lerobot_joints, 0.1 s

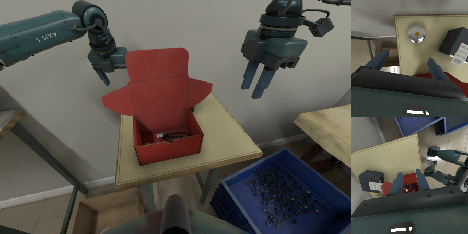R joints 132 43 -110 101 -59 94 -49, 425 -192 222, 1 1 -100, -97 -23 -1, 35. L joints 104 36 -91 78 -89 86 -139, 593 203 158, 28 -4 -96, -3 -100 4, 102. Torso joints 325. Base. Head 0 41. Camera 113 0 400, 75 0 -66, 0 -100 0
{"right_j1.pos": 131.7, "right_j2.pos": 42.5, "right_j3.pos": -109.5, "right_j4.pos": 100.5, "right_j5.pos": -59.1, "right_j6.pos": 94.2, "right_j7.pos": -49.4, "right_grip.pos": 31, "left_j1.pos": 104.3, "left_j2.pos": 36.3, "left_j3.pos": -91.0, "left_j4.pos": 78.0, "left_j5.pos": -89.3, "left_j6.pos": 85.9, "left_j7.pos": -139.5, "left_grip.pos": 93, "t1.pos": 324.6, "forward.pos": 0.0, "left.pos": 0.0, "turn_left.pos": 0.0, "pan.pos": 0.1, "tilt.pos": 41.2}

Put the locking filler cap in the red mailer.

{"right_j1.pos": 131.7, "right_j2.pos": 42.5, "right_j3.pos": -109.5, "right_j4.pos": 100.5, "right_j5.pos": -59.0, "right_j6.pos": 94.2, "right_j7.pos": -49.4, "right_grip.pos": 31, "left_j1.pos": 99.2, "left_j2.pos": 31.5, "left_j3.pos": -91.2, "left_j4.pos": 69.2, "left_j5.pos": -91.6, "left_j6.pos": 78.9, "left_j7.pos": -153.6, "left_grip.pos": 93, "t1.pos": 324.6, "forward.pos": 0.0, "left.pos": 0.0, "turn_left.pos": 0.0, "pan.pos": 0.0, "tilt.pos": 41.2}
